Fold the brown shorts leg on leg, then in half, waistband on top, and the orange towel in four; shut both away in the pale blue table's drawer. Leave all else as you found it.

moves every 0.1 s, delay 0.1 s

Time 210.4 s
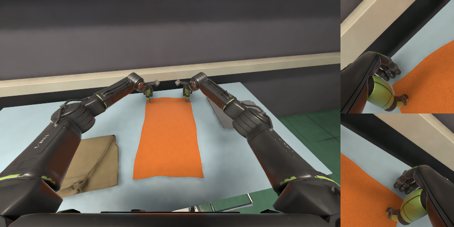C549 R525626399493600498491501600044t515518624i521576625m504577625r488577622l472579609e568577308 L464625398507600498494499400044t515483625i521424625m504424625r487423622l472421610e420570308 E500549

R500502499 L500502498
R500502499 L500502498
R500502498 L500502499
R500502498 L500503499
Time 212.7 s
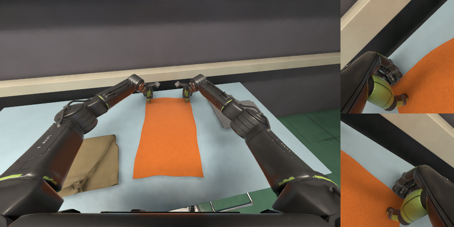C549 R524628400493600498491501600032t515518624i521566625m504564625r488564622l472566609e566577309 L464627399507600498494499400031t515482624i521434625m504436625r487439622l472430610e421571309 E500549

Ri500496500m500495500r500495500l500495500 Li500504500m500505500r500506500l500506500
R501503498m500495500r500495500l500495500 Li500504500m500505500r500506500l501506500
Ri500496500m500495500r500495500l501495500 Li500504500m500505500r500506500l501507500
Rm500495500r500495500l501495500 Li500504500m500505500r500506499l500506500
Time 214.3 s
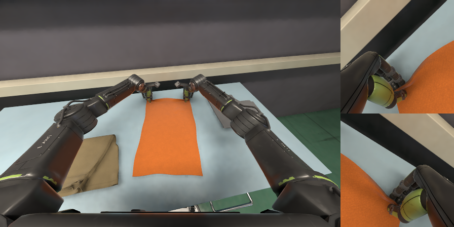C549 R524628400493600498491501600005t515526624i521547624m504546625r488547622l472549609e566577309 L464627399507600498494499400005t515473624i521452625m504454626r487453622l472451609e421571309 E500549

Rt504540481i498480489m501490494 Lt505458480i497521488m501511493
L500502499i497521488
R501502499t504537482i497479488
Rt504537482 Lt505461481
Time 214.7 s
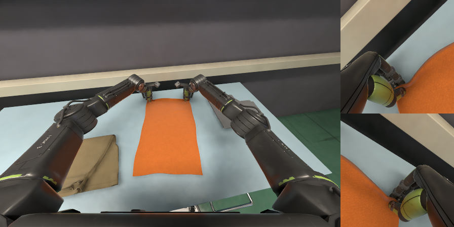C549 R525629399493600498491501600000t516532623i521547624m505546625r488547622l472549609e567578309 L464627398507600498494499400000t516468623i521453624m505453625r487453622l472451609e421571308 E500549

hold
Rt504537482
Lt505461480
hold
Rt504537482
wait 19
R501501499 L500501498
R501495498 L500496498
R501488497 L499489497
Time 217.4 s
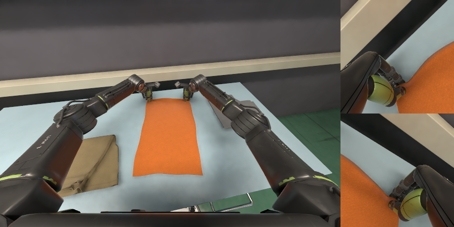C549 R525629399493600498491501600000t516532623i521547624m505546625r488547622l472549609e567578308 L464627398507600499494499400000t516467624i521453625m505453625r487453622l472451609e421571308 E500549

R502480495501501500500 L499479495501499500500
R502473492 L499473492
R502471490501500500500 L499471490501500500500
R502472489502500500500 L499472490502500500500
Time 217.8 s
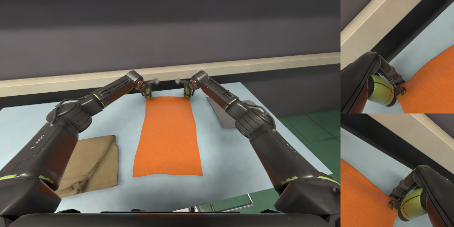C549 R525621397493600499492500600000t516532623i521547624m505546625r488547622l472549609e571576308 L464619396507600499495500400000t516467624i521453625m505453626r487453622l472451609e417568307 E500549

R502474487503500500500 L499474488503500500500
R501475485503500500500 L499475485504500500500
R501476483504501500500 L500475483504500500500
R501477481505501500500 L500476481504500501500e485492494
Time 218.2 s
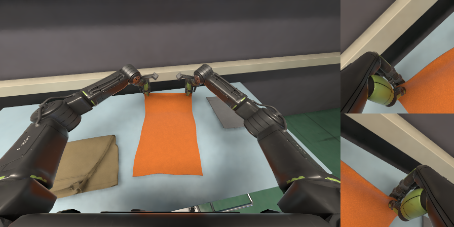C549 R525610392493600503492496600000t516532623i521547625m505546625r488547622l472549609e577575306 L464608391507600504495504400000t516467624i521453625m505453625r487453622l472451609e410565305 E500549

R501479479504500500500 L500478480504499500500e485491494
R501479479504500500500e515496495 L500479480504499500500
R500480478504500500500 L500480479505500500500
R500481478505500500500 L500481478505500500500
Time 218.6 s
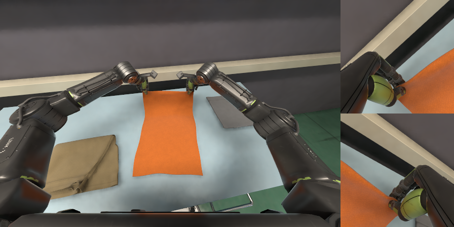C549 R526600384493599511493489599000t516532623i521547625m505546625r488547622l472549609e585574304 L464598383507599511496511401000t516467624i521453625m505453625r487453622l472451609e402562302 E500549

R501486481504500500500 L500486480503500500500
R501490486502500500500 L500490486502500500500
R501495492501500500500 L501494493
L500498498
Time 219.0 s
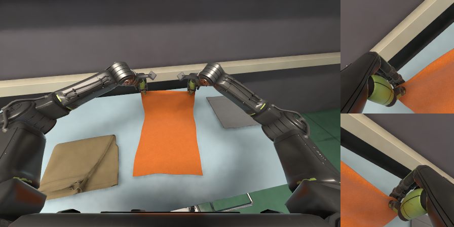C549 R526594377493598517493482598000t516533623i521547625m505546625r488547622l472549609e590574302 L464592376507598517496517402000t516467624i521453625m505453625r487453622l472451609e397561299 E500549

hold
hold
hold
hold
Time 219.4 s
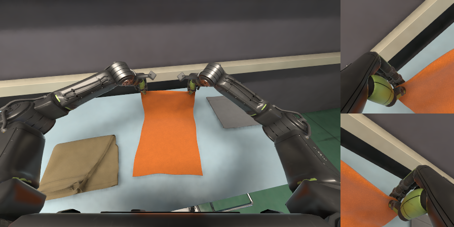C549 R526594376493598517493482598000t516533623i521547625m505546625r488547622l472549609e590574301 L464592375507598517496517402000t516467624i521453625m505453625r487453622l472451609e397561298 E500549

R500498499
hold
B497500500
L500499499501500500500 B487500500
B473500500
B460500500
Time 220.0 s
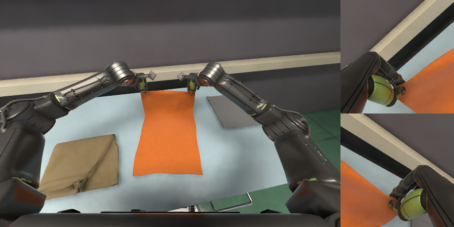C549 R526594375493598517493483598000t516533623i521547625m505546625r488547622l472549609e590574297 L464593375507598517496517402000t516467624i521453625m505453625r487453622l472451609e397561294 E500549

B450500500
L500496495 B444500499
B440500499
B441500500
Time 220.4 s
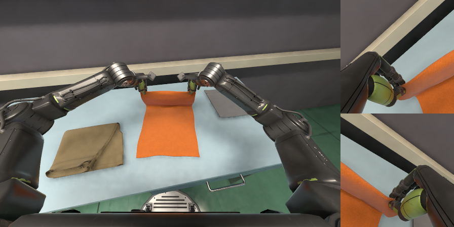C549 R526593375493598518493482598000t516533623i521547625m505546625r488547622l472549609e591574301 L464591374507598518496518402000t516467624i521453625m505453625r487453622l472451609e396561298 E500549

B445500500
B452500500
B463500500
B475500500
